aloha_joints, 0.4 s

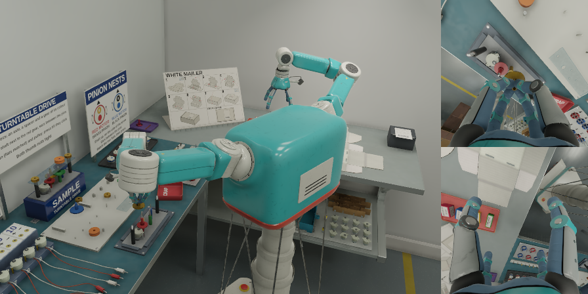R joints 72 97 -43 123 115 -101 -41, 340 -375 243, 1 1 -100, 0 100 1, 126, tips 0 -73 123, 72 0 123, 0 72 123, -72 0 123. L joints 107 116 -110 137 -83 76 65, 282 429 114, 0 0 -100, 89 45 0, 3, tips 0 8 123, 8 0 122, 0 -9 123, -9 0 123. Torso joints 363. Base. Camera -705 1066 925, 62 -64 -46, -70 -71 5
[1.864, 2.020, -1.923, 2.388, -1.447, 1.326, 1.129, 0.02, 0.000, 0.008, 0.123, 0.008, 0.000, 0.122, 0.000, -0.009, 0.123, -0.009, 0.000, 0.123, 1.260, 1.698, -0.744, 2.142, 2.000, -1.759, -0.723, 1.00, 0.000, -0.073, 0.123, 0.072, 0.000, 0.123, 0.000, 0.072, 0.123, -0.072, 0.000, 0.123, 0.363, 0.000, 0.000, 0.000]

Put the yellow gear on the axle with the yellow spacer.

[1.863, 2.041, -1.898, 2.483, -1.453, 1.338, 1.044, 0.00, 0.000, -0.004, 0.116, -0.008, 0.000, 0.113, 0.000, 0.009, 0.112, 0.008, 0.000, 0.112, 1.259, 1.699, -0.743, 2.142, 2.000, -1.759, -0.723, 1.00, 0.000, -0.073, 0.123, 0.072, 0.000, 0.123, 0.000, 0.072, 0.123, -0.072, 0.000, 0.123, 0.363, 0.000, 0.000, 0.000]
